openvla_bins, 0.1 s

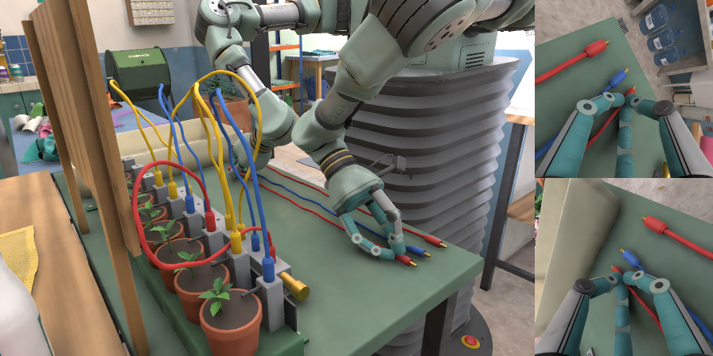R -79 -24 953, -43 38 82, 43 88 -19, 3, tips 0 -10 147, 8 2 146, -10 3 146. L 199 112 581, 45 81 -36, 31 -53 -79, 3, tips 0 11 147, 9 -3 146, -9 -2 147. Base. Camera 348, -5 -92 -38

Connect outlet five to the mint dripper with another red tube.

127 124 126 125 130 127 0 128 128 128 128 128 128 128 128 128 128 125 127 131 126 130 0 128 128 128 128 128 128 128 128 128 128 128 128
